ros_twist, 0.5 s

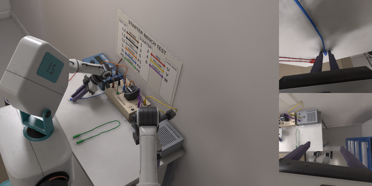R 384 -216 404, 22 17 -96, -13 -97 -20, 128. L 389 515 17, -66 20 -72, -29 -96 0, 22. Base. Camera -58 -731 1309, 43 59 -68, 85 -51 10

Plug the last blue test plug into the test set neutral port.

right_twist: {linear: {x: 0.000, y: 0.000, z: 0.000}, angular: {x: 0.00, y: 0.00, z: 0.00}}
right_gripper: {position: 0.128}
left_twist: {linear: {x: 0.004, y: 0.002, z: 0.019}, angular: {x: -0.02, y: -0.07, z: 0.03}}
left_gripper: {position: 0.000}
cmd_vel: {linear: {x: 0.000, y: 0.000}, angular: {z: 0.000}}
